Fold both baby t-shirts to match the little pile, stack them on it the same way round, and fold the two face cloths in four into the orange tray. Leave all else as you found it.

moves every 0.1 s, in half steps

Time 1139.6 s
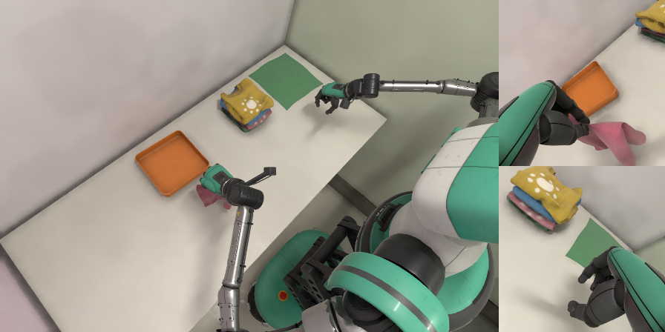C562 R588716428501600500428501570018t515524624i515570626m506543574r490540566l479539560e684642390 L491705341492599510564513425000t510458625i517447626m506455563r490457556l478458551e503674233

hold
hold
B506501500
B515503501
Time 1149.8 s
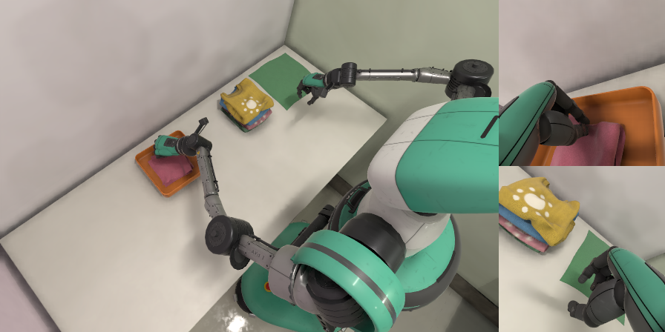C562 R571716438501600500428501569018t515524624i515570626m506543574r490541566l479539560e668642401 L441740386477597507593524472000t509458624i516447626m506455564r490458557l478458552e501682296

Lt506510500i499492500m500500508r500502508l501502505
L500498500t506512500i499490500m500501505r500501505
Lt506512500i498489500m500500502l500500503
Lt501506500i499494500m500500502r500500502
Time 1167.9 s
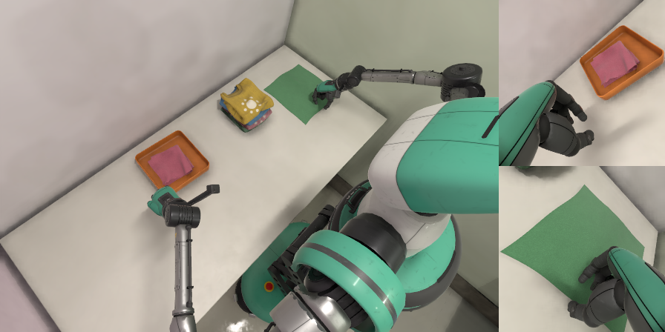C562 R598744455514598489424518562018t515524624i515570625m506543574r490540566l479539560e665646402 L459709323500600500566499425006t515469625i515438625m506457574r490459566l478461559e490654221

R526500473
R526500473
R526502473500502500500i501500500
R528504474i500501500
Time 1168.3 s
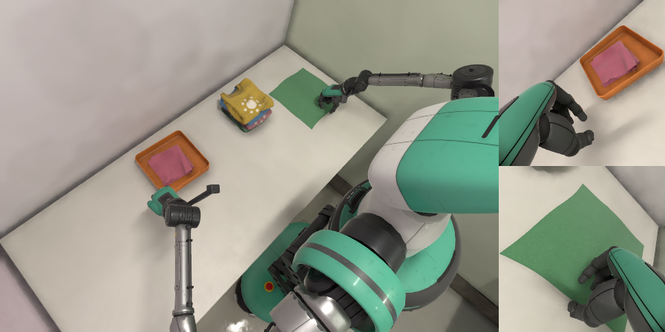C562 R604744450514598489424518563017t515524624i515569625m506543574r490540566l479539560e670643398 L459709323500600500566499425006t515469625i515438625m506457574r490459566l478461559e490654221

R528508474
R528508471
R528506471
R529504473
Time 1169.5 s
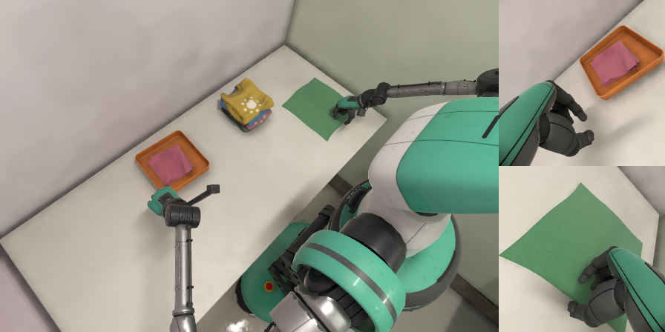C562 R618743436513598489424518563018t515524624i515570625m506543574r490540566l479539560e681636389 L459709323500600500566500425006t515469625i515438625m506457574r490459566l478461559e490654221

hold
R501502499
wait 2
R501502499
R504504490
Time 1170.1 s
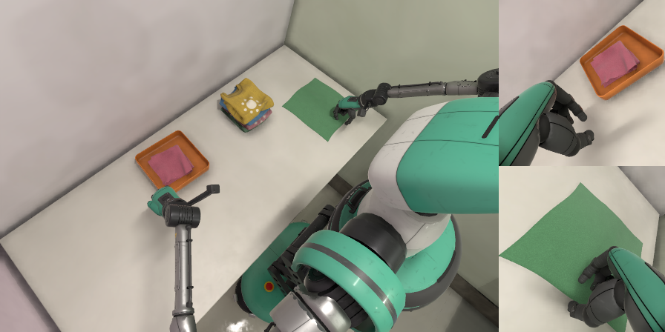C562 R618743436513598489424518563018t515524624i515570625m506543574r490540566l479539560e681636389 L459709323500600500566499425006t515469625i515438625m506457574r490459566l478461559e490654221

R507504482
R508504469
R509504462
R506502456
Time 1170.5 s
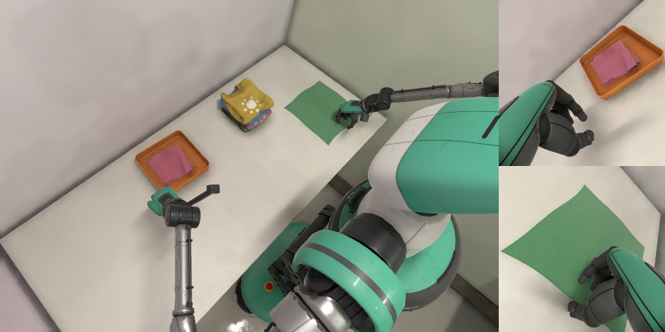C562 R620743430513598489424517563018t515524624i515569625m506543574r490540566l479539560e683634386 L459709323500600500566499425006t515469625i515438625m506457574r490459566l478461559e490654221

R502502455i500501500
R494502460499498499500
R485504466
R477504469
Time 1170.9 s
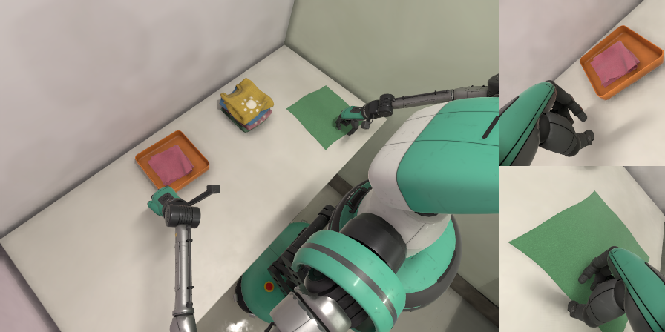C562 R618743422514598489424518562017t515524624i515569625m506543574r490540566l479539560e685633384 L459709323500600500566500425006t515469625i515438625m506457574r490459566l478461559e490654221

R471504469500498500500
R467506468
R467506468499498499500
R464506468499496499500i500503501
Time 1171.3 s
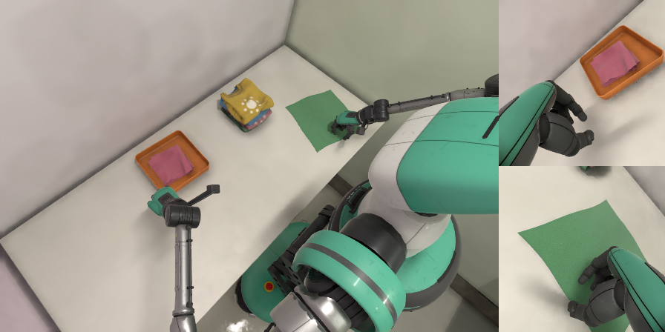C562 R612743416514598490423517562017t515524624i515568625m506543574r490540566l479539560e684634385 L459709323500600500566500425006t515469625i515438625m506457574r490459566l478461559e490654221

R463506467
R463506467i500504501
R463506467497498500500i500505501
R463506467i500506501
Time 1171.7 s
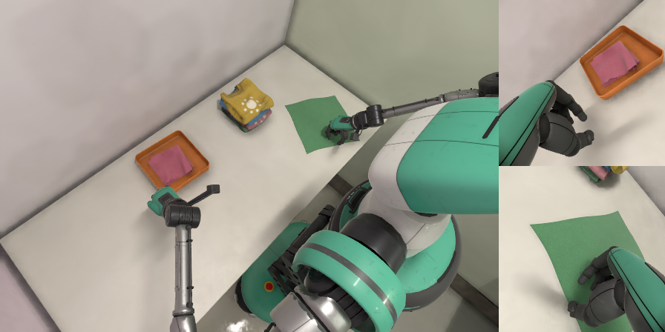C562 R605743410514599490422517560017t515524624i515567625m506543574r490540566l479539560e682636387 L459709323500600500566500425006t515469625i515438625m506457574r490459566l478461559e490654221

R464508468499498499500
R464508468i500507502
R464506471499498499500
R463506472i500508502
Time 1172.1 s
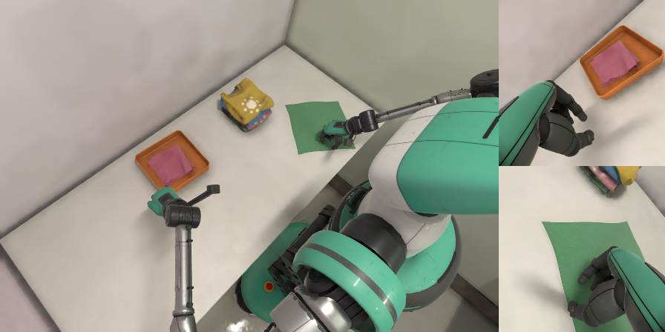C562 R599743404514599490422517560017t515524624i515568625m506543574r490540566l479539560e679639391 L459709323500600500566500425006t515469625i515438625m506457574r490459566l478461559e490654221

R461508474499496499500
R461508474i500508501
R460508472
R459508474i500509501
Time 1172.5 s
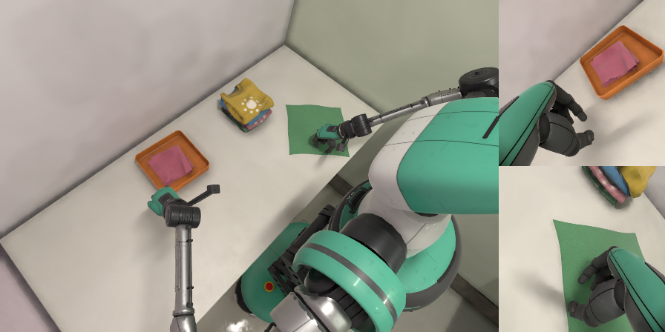C562 R591743399514599491421517559017t515524624i515568625m506543574r490540566l479539560e675642395 L459709323500600500566500425006t515469625i515438625m506457574r490459566l478461559e490654221

R460508475
R460508475499498499500
R460508475i500509501
R460508475497498500500
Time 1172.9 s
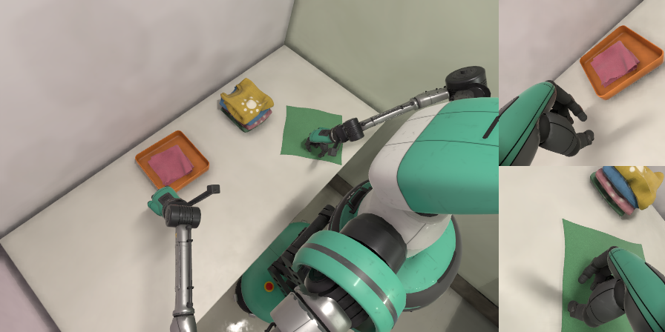C562 R583743394514599491421517558018t515524624i515569625m506543574r490540566l479539560e669646399 L460709323500600500566500425006t515469625i515438625m506457574r490459566l478461559e490654221

R460508475
R460508475499498499500
R460508472i500508502
R461508474497496497500
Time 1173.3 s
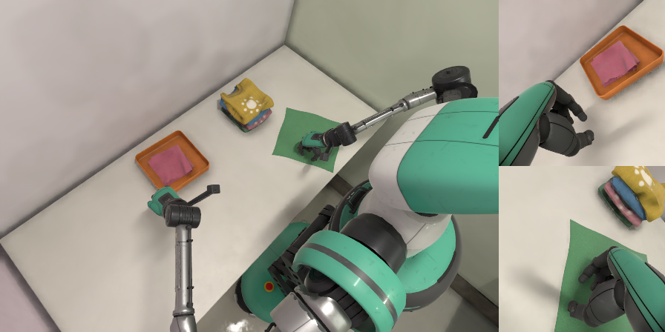C562 R576743389514599491420516558018t515524624i515570625m506543574r490540566l479539560e662650403 L460709323500600500566500425006t515469625i515438625m506457574r490459566l478461559e490654221

R461508474
R460508475
R459508474
R460508475499498499500
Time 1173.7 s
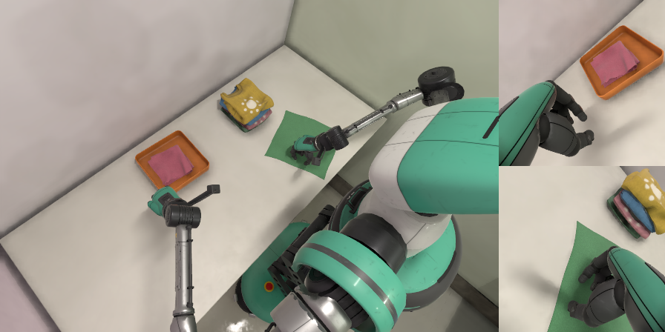C562 R568742384514599491419517557018t515524624i515571626m506543574r490540566l479539560e654654406 L460709323500600500566500425006t515469625i515438625m506457574r490459566l478461559e490654221

R460508475
R460508475
R461508474
R461508474499498499500i501506500
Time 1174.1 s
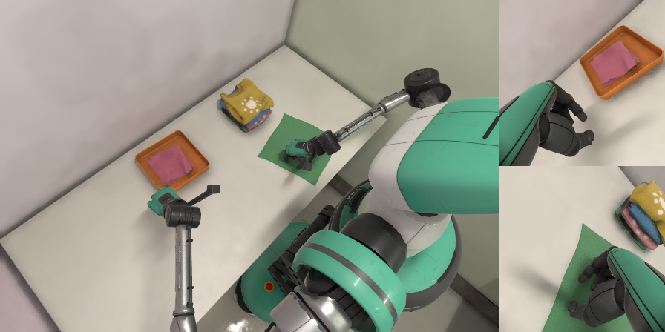C562 R561742380514599491419517556018t515524624i515571626m506543574r490540566l479539560e646659408 L460709323500600500566500425006t515469625i515438625m506457574r490459566l478461559e490654221

R461508474
R461508474
R461508474499498499500
R461508474i500505501
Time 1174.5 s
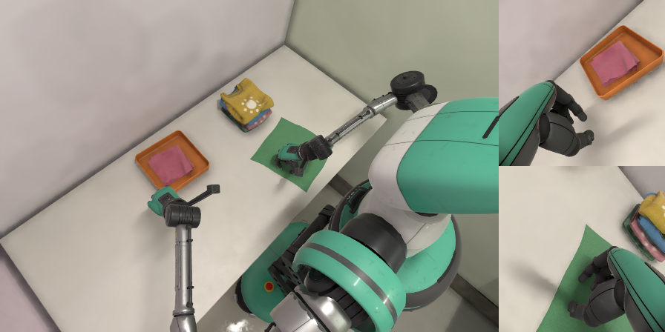C562 R553743374514599491418517555018t515524624i515571625m506543574r490540566l479539560e637663408 L459709323500600500566500425006t515469625i515438625m506457574r490459566l478461559e490654221

R461508474
R461508474499498499500
R463508472
R464508471
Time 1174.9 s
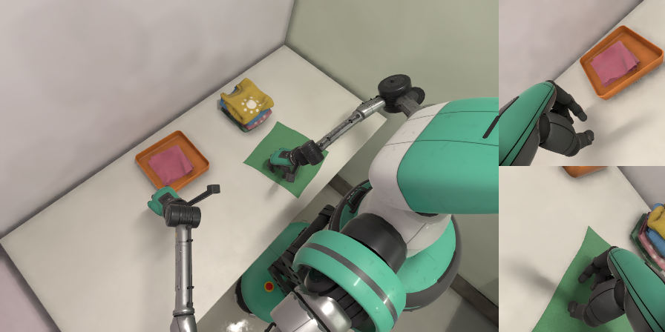C562 R546743369514599492418517555018t515524624i515570625m506543574r490540566l479539560e629667408 L460709323500600500566500425006t515469625i515438625m506457574r490459566l478461559e490654221

R464508471
R464508471497498497500
R464508471i499506501
R466508469499498499500
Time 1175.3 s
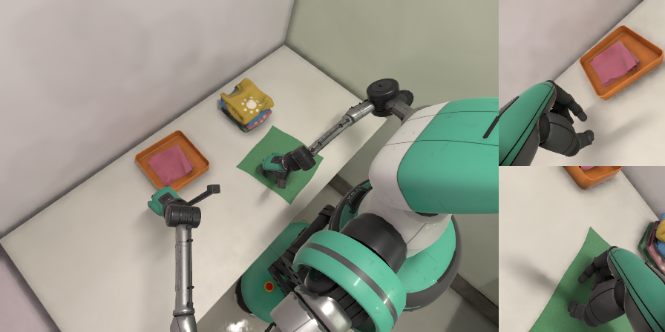C562 R539743364515599491418517554018t515524624i515570625m506543574r490540566l479539560e620670406 L460709323500600500566500425006t515469625i515438625m506457574r490459566l478461559e490654221

R466508469
R466508469499498499500
R464508471
R464508471499498499500i500506502
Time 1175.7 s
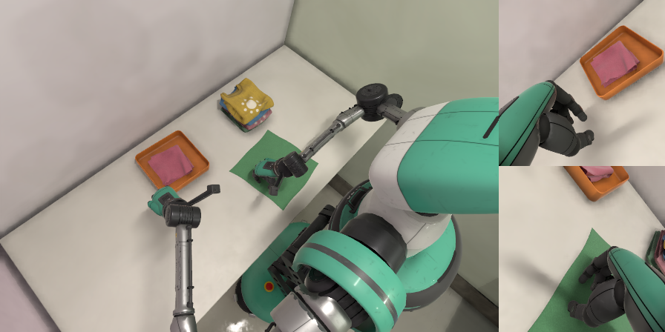C562 R532743358515599491417517553018t515524624i514570625m506543574r490540566l479539560e612673403 L460709323500600500566500425006t515469625i515438625m506457574r490459566l478461559e490654221

R464508468
R464508468499498499500
R464508468i501506501
R467508468
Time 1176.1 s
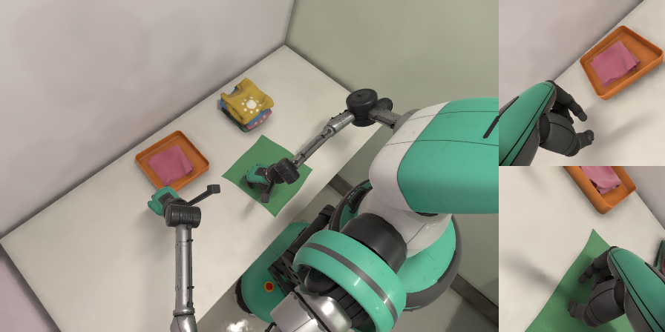C562 R525742352515599492417517553018t515524624i515570626m506543574r490540566l479539560e604676399 L460709323500600500566500425006t515469625i515438625m506457574r490459566l478461559e490654221

R467508468499498499500
R470508471
R471508472
R477508478
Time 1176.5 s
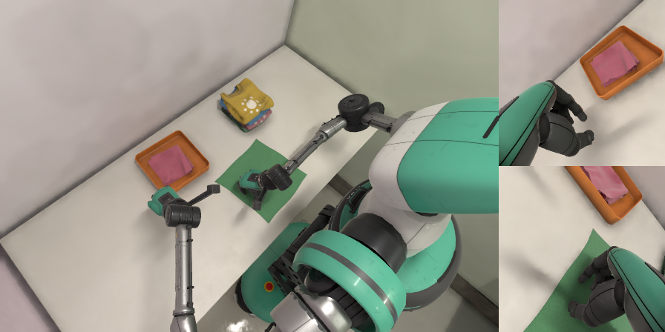C562 R519742346515599492416517552018t515524624i515570626m506543574r490540566l479539560e598678395 L460709323500600500566500425006t515469625i515438625m506457574r490459566l478461559e490654221

R484508482499498499500
R491508489
Ri501506500
hold
Ri500505500
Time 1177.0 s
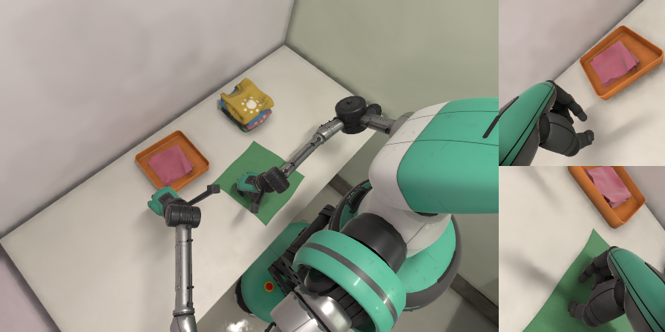C562 R518742344515599492416517551018t515524624i516571625m506543574r490540566l479539560e595678393 L460709323500600500566500425006t515469625i515438625m506457574r490459566l478461559e490654221

R500504500t500499500i500506500 Lt500502500i500498500
R503496503 L503504497t500508500i500492500
R506484508499500501500i500505501 L508506497501500499500t500508500i500491500
R510472515501500504500 L515510496
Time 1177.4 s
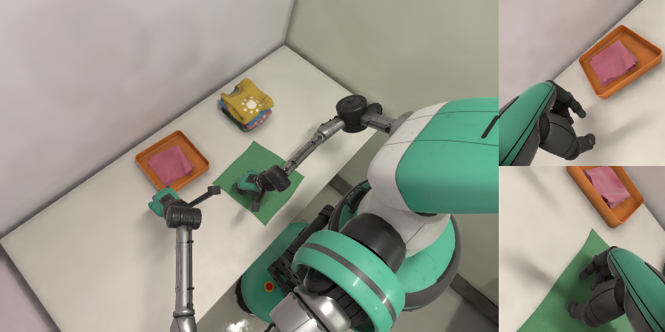C562 R519740345514599491416516551022t515523624i515577626m506543574r490540566l479539560e596678394 L460710323501600500566500425017t515476625i515430625m506457574r490459566l478461559e490653220

R516464518503500506500i500496500 L521512495501500499500t500503500
R520468522503500506500i500495499 L528516497501498499500
R522474527501500504500 L533516501503498497500
R525480532501502504500i500498500 L538518506500498497500
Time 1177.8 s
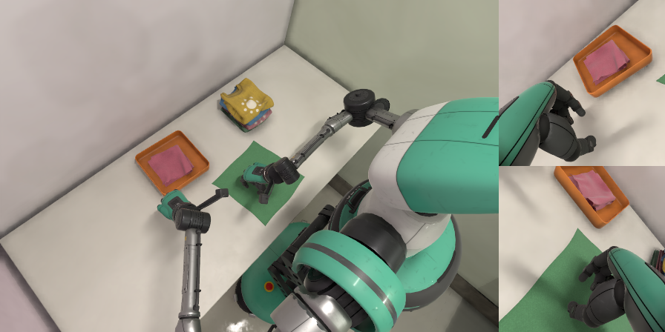C562 R522735351510599493415512552020t515523624i516572625m506543574r490540566l479539560e602675399 L466713323502600502566500425019t515477625i515429625m506457574r490459566l478461559e491653219

R527484538500502506500e540480528 L543516511500498497500
R530486541 L548516516500498497500
R532488539500500503500 L551516519501496499500
R532488539500500503500 L554516525
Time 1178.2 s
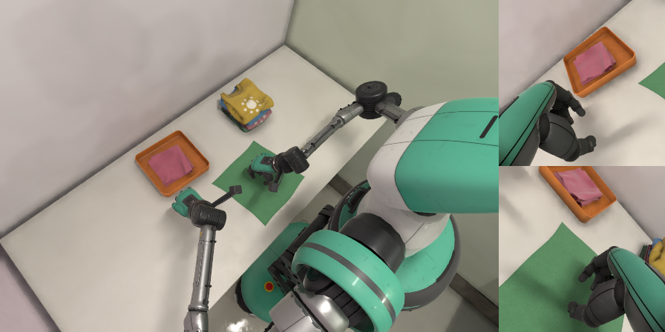C562 R528732359507600493415510552020t515523624i516572625m506543574r490540566l479539560e611672404 L476716326503600502568499427019t515477625i515429625m506457574r490459566l478461559e491658221

R532490542500502503500 L556518526500498497500
R532492542500502503500 L556518526500498497500
R532496539501502504500 L554518525
R529498536501500504500 L556518523500498500500
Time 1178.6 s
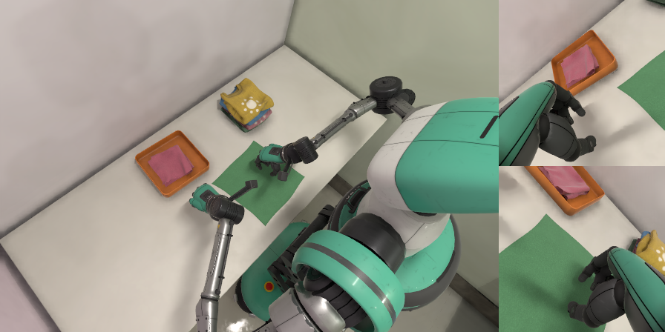C562 R534731367504600494416507553020t515523624i516572625m506543574r490540566l479539560e622669407 L487720332505600502569498428019t515477625i515429625m506457574r490459566l478461559e492668227

R526498536500500503500 L551518522500498497500
R525500535500500503500 L550520520500498497500
R525502532499500504500e543480505 L548522519500498500500
R525504532e540480502 L548522519500498500500
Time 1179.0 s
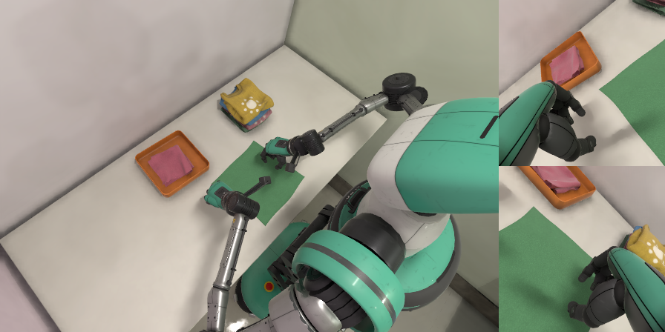C562 R539731374502600493415505553020t515523624i516572625m506543574r490540566l479539560e631665408 L497725336505600503570498429019t515477625i515429625m506457574r490459566l478461559e494678232

R523504531500500503500e538482501 L548522519501498499500
R522506529501500504500 L548524519501498499500
R522510529 L547526518
R520510528500502503500 L543524516500498500500
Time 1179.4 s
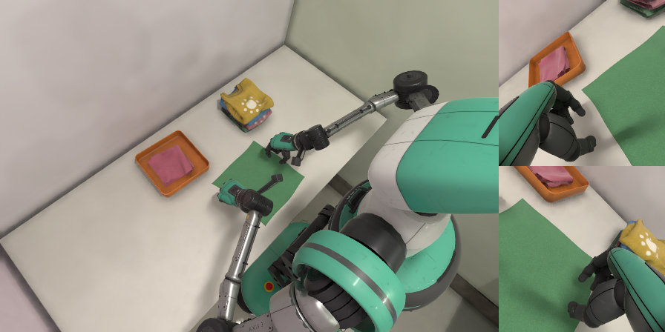C562 R543732381500600494415503553020t515523624i516572625m506543574r490540566l479539560e638662408 L507729340506600503571498430019t515477625i515429625m506457574r490459566l478461559e498685238

R517510522499502504500 L537520516
R513508518 L531516514500498500500
R510508513 L524512510
R506504508 L513508504
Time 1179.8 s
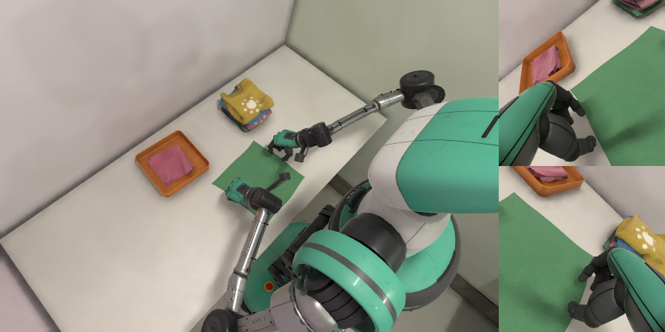C562 R545734384498600493416502554020t515523624i516572625m506543574r490540566l479539560e643661408 L512733343506600503572498431019t515477625i515429625m506457574r490459566l478461559e501690242

Le497498503
hold
hold
R500504500 L500504503
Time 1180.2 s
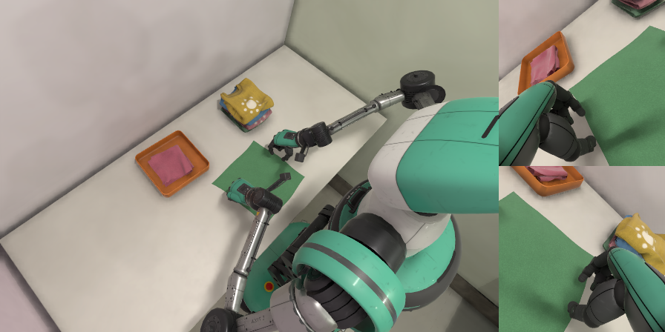C562 R545734384498600493416502554020t515523624i516572625m506543574r490540566l479539560e643661408 L513733343506600503572498431019t515477625i515429625m506457574r490459566l478461559e501690243

R501506501 L503510506
R503512503501500501500 L506516508501498499500
R504516504 L507518510
R506520503 L506522508
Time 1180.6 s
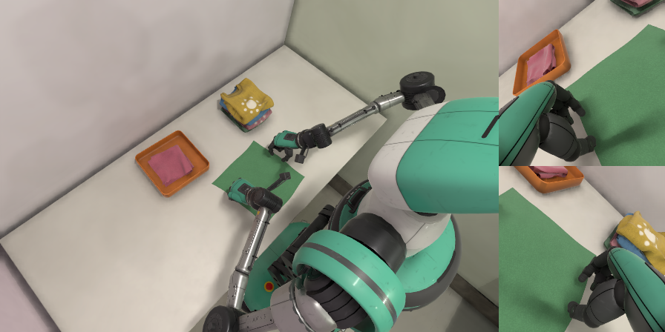C562 R546737385497600493416501554020t515523624i516572625m506543574r490540566l479539560e644662407 L514736345507600504573498431019t515477625i515429625m506457574r490459566l478461559e502692244

R503522503 L506524508
R500522500501498501500 L503526506
R500522500 L503524503
R501520499 L500518500
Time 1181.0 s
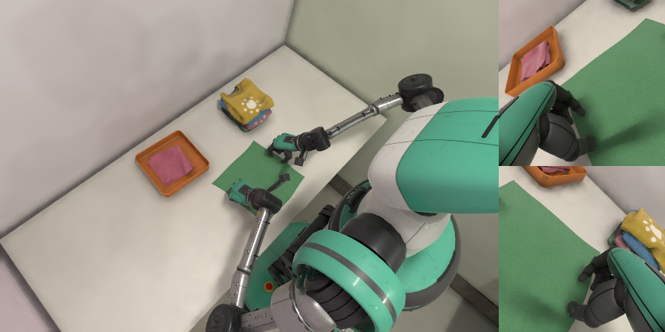C562 R546742385497600494415501553020t515523624i516572625m506543574r490540566l479539560e643664407 L514742346507600504573498431019t515477625i515429625m506457574r490459566l478461559e504693245

R501516499 L500512500
R500508500 L500506500
hold
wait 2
R500502500 L500502500
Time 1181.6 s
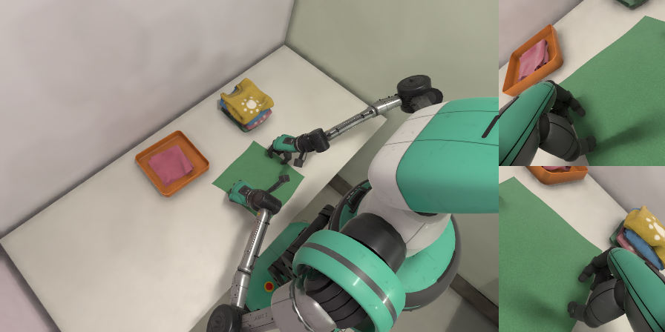C562 R546743385497600494415500553020t515523624i516572625m506543574r490540566l479539560e643664407 L514743346507600504573498431019t515477625i515429625m506457574r490459566l478461559e504694245

R499504499 L500504500
R500506497 L500506500
R501508499i499499500 L500506500
L501506499
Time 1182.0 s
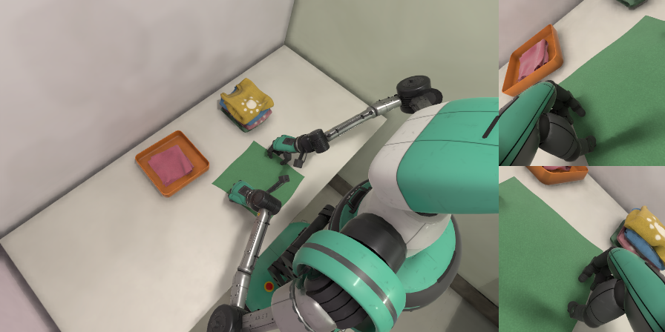C562 R546744385496600494415500553020t515523624i515572625m506543574r490540566l479539560e643665406 L514743346507600504573498431019t515477625i515429625m506457574r490459566l478461559e504694245

hold
Li499500500
Rt500499500
hold
Ri500499500
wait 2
Rt500504500i500495500 Lt500494500i500504500
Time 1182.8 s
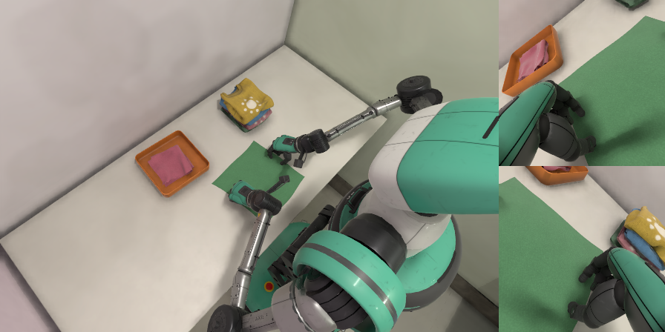C562 R546744385496600494415500553020t515523624i515571625m506543574r490540566l479539560e643665406 L514743346506600505573499431019t515477625i515429625m506457574r490459566l478461559e504694244

hold
Ri500495500 Li500504500
Rt500504500i500494500 L501508499t500495500i500504500
Lt500495500i500504500
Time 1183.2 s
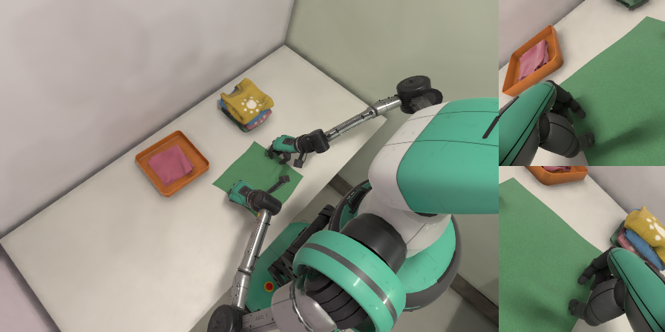C562 R546743385496600494415500553013t515527624i515567626m506543574r490540566l479539560e643665406 L514743346506600505573499431011t515471625i515433625m506457574r490459566l478461559e504694244

Rt500504500i500494500 L501506499i500504500
Rt500504500i501494500 Lt500495500i500505500
Ri501494500 Lt500495500
R503506500t500504500i501493500 Lt500495500i501505500
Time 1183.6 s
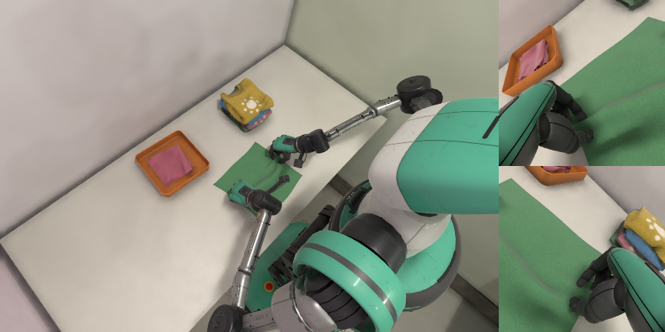C562 R546743385496600494415499553007t515530624i515562626m506543574r490540566l479539560e643665406 L514743346506600505573498431003t515465625i515437625m506457574r490459566l478461559e504694244

Rt500504500i501493499 Lt500495499i501505500
Rt500505500i500498499 Lt500495499
Rt500505500 Lt500495500i500504500
Rt500506500 Li500504500
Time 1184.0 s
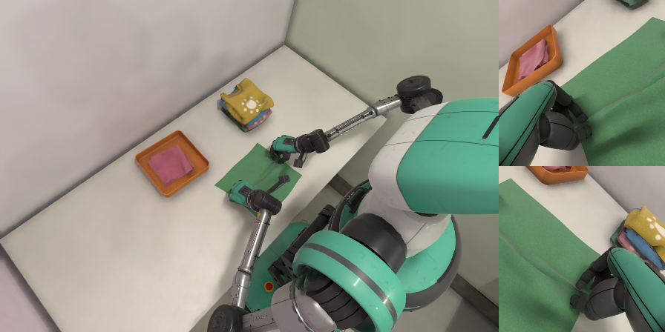C562 R546744385496600494415500553002t515534625i516559625m506543574r490540566l479539560e643665406 L514743346506600505573498431000t515460624i516442625m506457574r490459566l478461559e504694244

Rt500506500 Lt500497500i500504500
Rt500506500 Lt500494500i501505500
Rt500506499 Li501505500
R500508500t500506499 Lt500494499i500501499
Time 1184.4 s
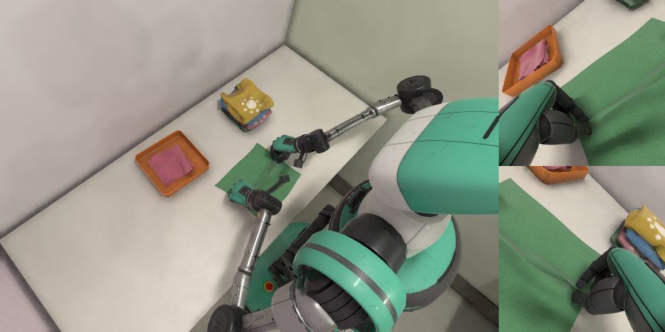C562 R546744385497600494415500553000t516540625i516559625m506543574r490540566l479539560e643665406 L514743346507600505573498431000t515459626i516444627m506457574r490459566l478461559e504694245

Rt500506499 Lt501491497i501509497
R501506501t500504500i500501500 Lt502477491i504523491m500500497r500500498l501500498
R500506503t501511496i502490497m500500499r500500499l500500499 L499506499t504467485i507533485r500500497
Rt502522490i504478491m500500497r500500497l501500497 Lt504463483i507535482m500500497l501500497
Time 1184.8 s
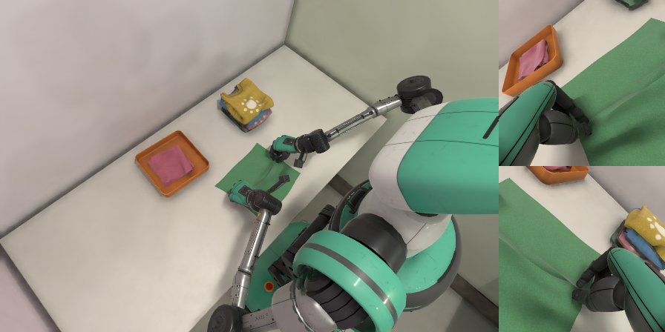C562 R546744385497600494415500553000t516543625i516559625m506543574r490541566l478539559e643665406 L514743346507600505573498431000t515459626i516445626m506457572r490459564l479461558e504694245

Rt504530484i506470486 Li507534482m500500497r500500497
Rm500500497r500500497 Lm500500497r500500497l501500498
Rm500500497r500500497l501501497 Lm500500497l500500498
Rm500500497 Li507535482m500500497r500500497l500500498
